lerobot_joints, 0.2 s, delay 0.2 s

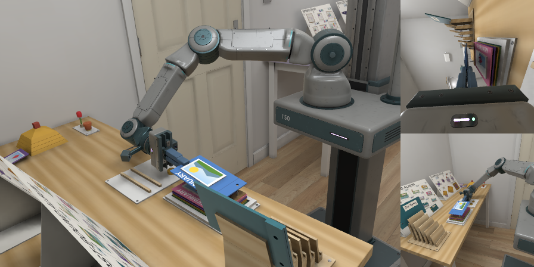R joints -134 -80 -139 71 25 86 139, 582 -35 86, -17 98 -14, 3 -14 -99, 2. Torso joints 542. Base. Camera 939 646 515, -47 -78 -41, -83 55 -9
{"j1.pos": -133.6, "j2.pos": -79.9, "j3.pos": -139.5, "j4.pos": 71.1, "j5.pos": 25.1, "j6.pos": 86.4, "j7.pos": 139.1, "grip.pos": 2, "t1.pos": 541.7, "forward.pos": 0.0, "left.pos": 0.0, "turn_left.pos": 0.0}

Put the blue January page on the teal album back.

{"j1.pos": -134.0, "j2.pos": -80.9, "j3.pos": -139.7, "j4.pos": 70.1, "j5.pos": 24.9, "j6.pos": 86.7, "j7.pos": 139.3, "grip.pos": 0, "t1.pos": 541.7, "forward.pos": 0.0, "left.pos": 0.0, "turn_left.pos": 0.0}
